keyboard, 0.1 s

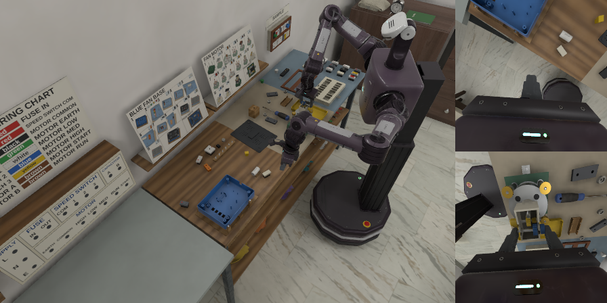R 375 1262 1436, 11 98 14, -78 0 62, 55. L 179 1203 930, -20 98 -4, 21 8 97, 0. Base. Camera 1440, -5 76 65, 100 6 0

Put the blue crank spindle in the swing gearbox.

R> f3 x9
